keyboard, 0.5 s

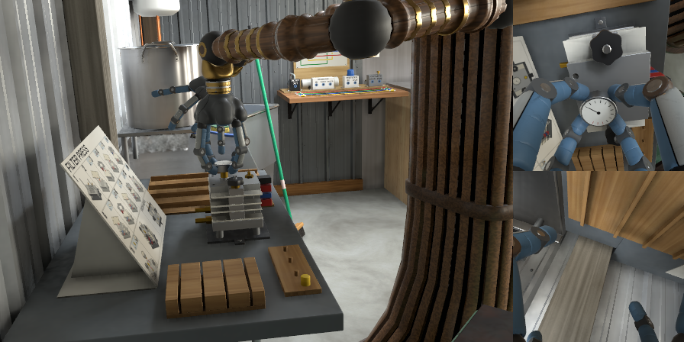R -240 286 1687, -64 77 0, -27 -22 -94, 150, tips 0 -85 179, 146 0 157, 0 85 179, -146 0 157. L -96 321 1290, 0 100 0, 73 0 69, 43, tips 0 31 177, 31 0 177, -1 -32 177, -32 0 177. Base. Camera 484, -1 25 97, 100 4 0

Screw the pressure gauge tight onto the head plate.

R> x1 L> e51 x15 middle 1 0 0 ring 0 -1 0
